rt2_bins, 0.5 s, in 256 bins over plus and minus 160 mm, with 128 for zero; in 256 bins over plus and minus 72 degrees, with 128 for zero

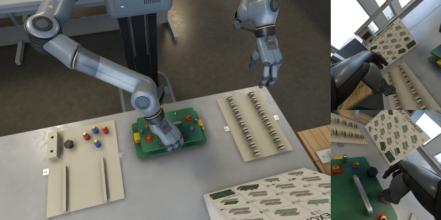R 668 -11 99, -1 0 -100, 86 50 -1, 34, tips 16 9 124, 26 75 125, 6 44 75, -13 40 67. L 557 338 240, 18 0 -98, -98 0 -18, 67, tips 16 -5 124, 27 -88 125, 6 -88 125, -13 -40 67. Base. Camera 941 -110 803, -50 14 -86, 24 97 2

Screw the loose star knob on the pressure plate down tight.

0 148 121 128 128 128 128 189 129 129 128 128 128 128 128 128 128 128 128 128 128 128 128 128 128 128 77 128 128 128 128 128 128 128 128 128 128 128 128 128 128 128
